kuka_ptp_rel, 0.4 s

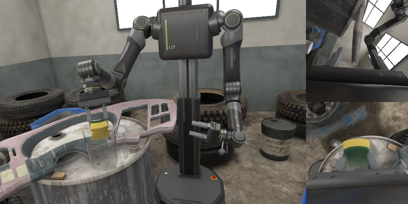R joints 35 20 81 31 -96 156, 646 -274 1042, 32 20 -93, 55 -84 0, 44. L joints 3 3 53 -78 99 -9, 348 51 892, -3 -98 21, 42 18 89, 70. Torso joints 877. Camera 1242 94 1343, -92 -24 -32, -23 97 -7

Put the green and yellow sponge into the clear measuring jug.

R: PTP_REL {A1 -2.18, A2 -1.62, A3 -4.50, A4 -1.63, A5 5.95, A6 -2.90}
R: GRIP(42.0)
